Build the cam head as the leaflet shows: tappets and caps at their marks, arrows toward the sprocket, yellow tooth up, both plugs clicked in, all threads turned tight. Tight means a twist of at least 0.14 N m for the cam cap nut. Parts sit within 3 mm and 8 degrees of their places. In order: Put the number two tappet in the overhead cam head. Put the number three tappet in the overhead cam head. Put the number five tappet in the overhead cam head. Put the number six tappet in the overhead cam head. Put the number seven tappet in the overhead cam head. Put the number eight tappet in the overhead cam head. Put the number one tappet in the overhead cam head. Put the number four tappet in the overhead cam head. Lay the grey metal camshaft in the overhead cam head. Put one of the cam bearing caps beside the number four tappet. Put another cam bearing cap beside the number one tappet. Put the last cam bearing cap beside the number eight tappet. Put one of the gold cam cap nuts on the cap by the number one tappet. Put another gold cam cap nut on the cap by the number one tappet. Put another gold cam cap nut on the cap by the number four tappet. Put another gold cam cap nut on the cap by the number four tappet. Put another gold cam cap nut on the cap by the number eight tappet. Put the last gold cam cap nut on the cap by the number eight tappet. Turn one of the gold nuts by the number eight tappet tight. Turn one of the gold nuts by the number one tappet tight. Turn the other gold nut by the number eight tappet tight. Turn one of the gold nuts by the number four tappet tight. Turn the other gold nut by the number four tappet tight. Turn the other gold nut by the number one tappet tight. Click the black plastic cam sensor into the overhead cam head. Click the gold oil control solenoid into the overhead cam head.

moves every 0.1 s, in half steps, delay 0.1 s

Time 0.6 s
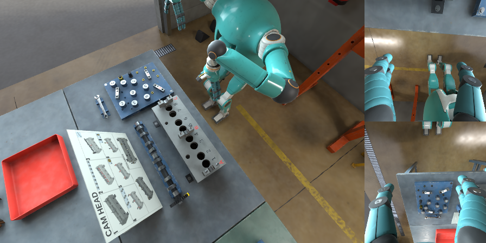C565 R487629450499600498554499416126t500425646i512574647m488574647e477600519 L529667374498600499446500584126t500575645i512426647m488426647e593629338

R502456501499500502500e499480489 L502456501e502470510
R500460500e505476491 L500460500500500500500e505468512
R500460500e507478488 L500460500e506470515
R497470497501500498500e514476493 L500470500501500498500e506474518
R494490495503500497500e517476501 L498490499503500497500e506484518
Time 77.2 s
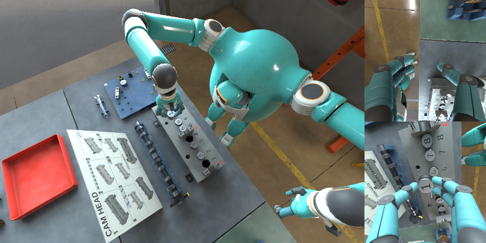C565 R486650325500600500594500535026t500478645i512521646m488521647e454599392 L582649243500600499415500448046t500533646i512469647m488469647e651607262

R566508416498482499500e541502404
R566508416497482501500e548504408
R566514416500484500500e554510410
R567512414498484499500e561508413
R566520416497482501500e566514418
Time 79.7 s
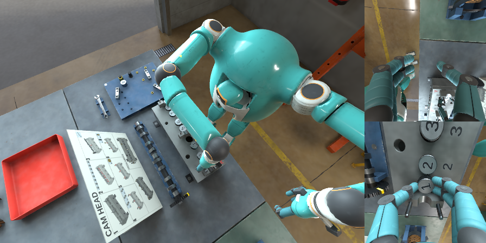C565 R522674280500600500577500563026t500478645i512521646m488521647e484613345 L582649243500600499415500448046t500533646i512469647m488469647e652607262

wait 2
Rt500507498i500495499m500494499
Rt500499500i500499500m500499500
Rt500498500i500501500m500501500
Rt500498500i500503500m500503500
Rt500497500i500504500m500504500
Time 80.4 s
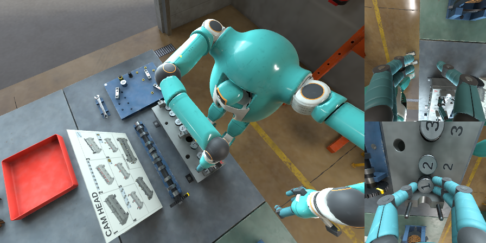C565 R522675280500600500577500563030t500475646i512522647m488522647e484613345 L582649243500600499415500448046t500533646i512469647m488469647e652607262

Rt500494500i500507500m500507500
hold
hold
hold
hold
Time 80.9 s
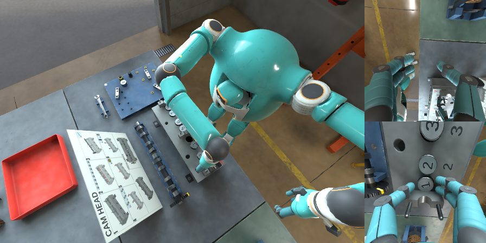C565 R522675280500600500577500563043t500469646i512530647m488530647e484613345 L582649243500600499415500448046t500533646i512469647m488469647e652607262

R500492500
R500476500
R500458500
R500444500e505466502
R498438499e506460505
R497436501500502500500
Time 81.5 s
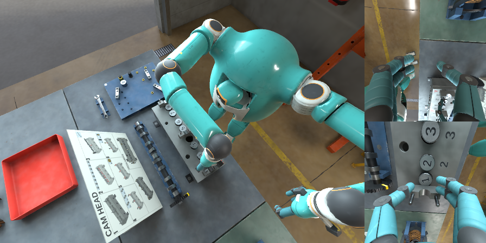C565 R522666280500600499577500563044t500469646i512530647m488530647e485609345 L582649243500600499415500448046t500533646i512469647m488469647e652607262

R491436511
R477442527500504500500
R457452546500508500500
R441464563500508500500
R432476573503508499500e436484570
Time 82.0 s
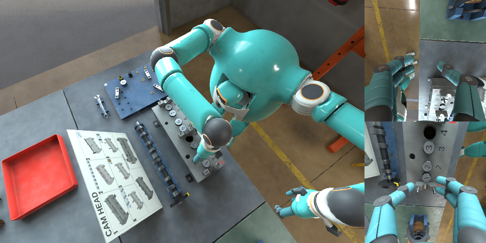C565 R517650286500600499580501561044t500469646i512530647m488530647e480600351 L582649243500600499415500448046t500533646i512469647m488469647e652607262

R431486576503508499500e438488575
R431494576501508498500e438494579
R430502578503508499500
R430502578502508501500
R430502578500508500500
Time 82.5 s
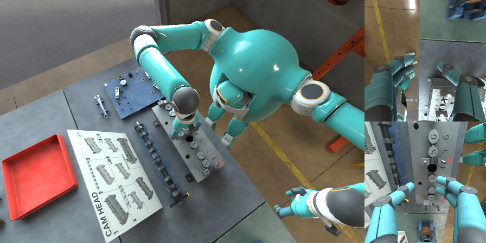C565 R497647306501600499584500554044t500469646i512530647m488530647e462598373 L582649243500600500415500448046t500533646i512469647m488469647e651607262

R431508576503508499500e463506591
R431510576503508499500
R429512575500508500500
R429518575502508501500
R431514576502508501500
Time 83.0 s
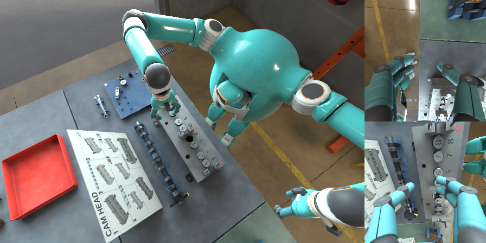C565 R477649328501600499588500548044t500469646i512530647m488530647e452601398 L582649243500600499415500448046t500533646i512469647m488469647e652607262

R431516576500508500500e496504592
R431520576500508500500
R431520576503508499500
R431520576503508499500
R431522574500508500500
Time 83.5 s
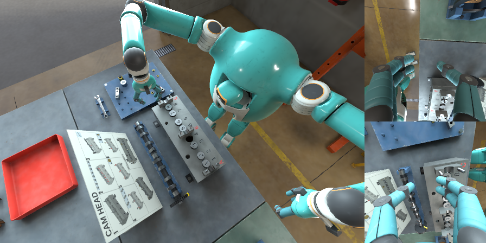C565 R458654349501600499591499541044t500469646i512530647m488530647e451604423 L582649243500600499415500448046t500533646i512469647m488469647e652607262

R431526574500508500500
R431526574502508501500
R431528574502508501500
R432530573500508500500
R434532573500508500500
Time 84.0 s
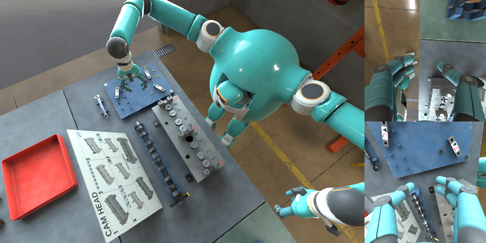C565 R439661369501600500594499533044t500469646i512530647m488530647e456606442 L582649243500600499415500448046t500533646i512469647m488469647e652607262

R434534573499508502500
R434538573499508502500
R435540572502508501500
R436546568502508501500
R440552565500508500500
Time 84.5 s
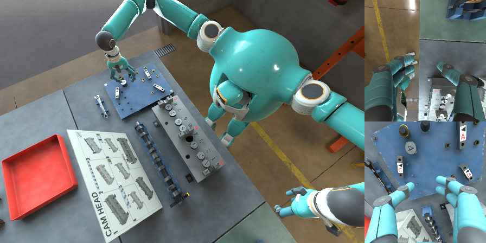C565 R420671390501600500597499526044t500469646i512530647m488530647e460607452 L582649243500600499415500448046t500533646i512469647m488469647e652607262

R448554558500508500500
R463554543501506503500
R479544523501504503500
R489528510
R497514503500502500500
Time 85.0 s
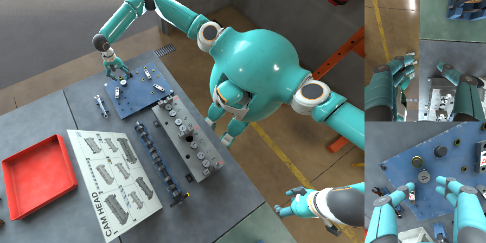C565 R408685403501600500598499520044t500469646i512530647m488530647e460610453 L582649243500600499415500448046t500533646i512469647m488469647e652607262

hold
hold
hold
R500512500
R500522500e498498495 Le501500498
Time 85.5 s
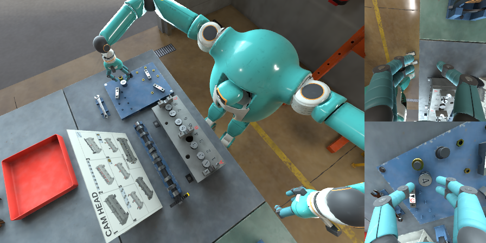C565 R407687403501600500598499519044t500469646i512530647m488530647e460610453 L582649243500600499415500448046t500533646i512469647m488469647e652607262

R500528500
R498526499
R501526503500500500500
R500514500
R500506500
